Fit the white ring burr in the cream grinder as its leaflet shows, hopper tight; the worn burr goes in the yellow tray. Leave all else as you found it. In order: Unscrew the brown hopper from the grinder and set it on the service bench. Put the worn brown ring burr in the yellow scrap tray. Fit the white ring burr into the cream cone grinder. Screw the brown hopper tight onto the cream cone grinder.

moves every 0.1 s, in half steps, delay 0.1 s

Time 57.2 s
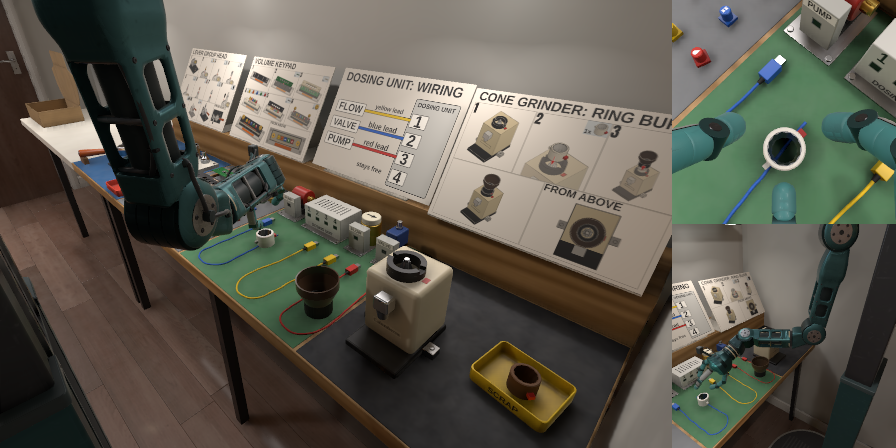C530 R450610463503578562585531457060t500462652i533519652m466519653e447556357

R501514503480498501500t500496501i503502501m497501500
R502526508463498501500t500495501i505503501m496502500
R503530514456498501500t500496500
R501532513454498500500i502501500
R501530513454498500500
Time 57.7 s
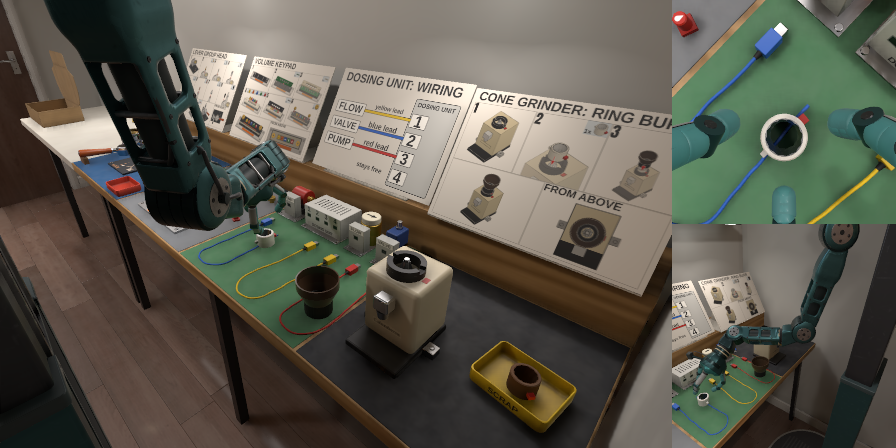C530 R451616464501592540585520452069t500457653i537521653m463521652e449555367

R502530511456498501500
R502530511456498501500
R500528510458498501500
R500516507473500501500
R501504503490500500500
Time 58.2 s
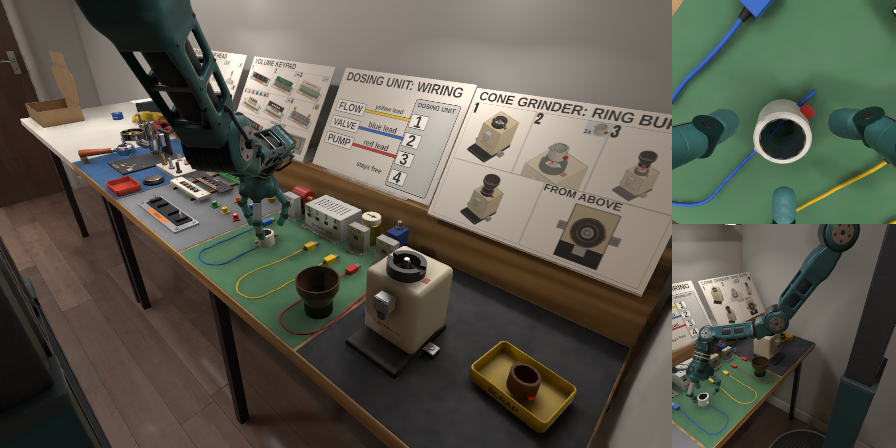C530 R451624466500600502586501449069t500457652i537521653m463522652e454545393

hold
hold
hold
hold
R500510500t500505500i495497500m504497500
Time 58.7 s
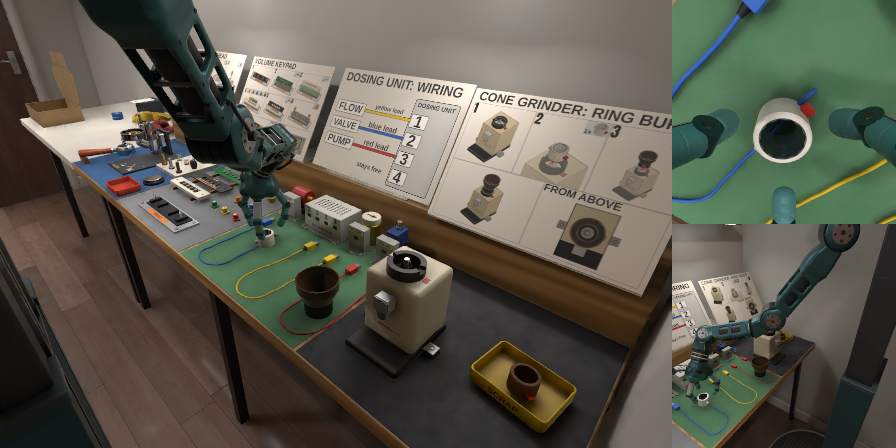C530 R451624466500600500586500449069t500457652i537521653m463522652e454543396

R500520500
R500522500t500505500
R500518500i496498499m504498499
R500510500t500506499i492495498m508495498
R500504500t500501500i500500499m501500500
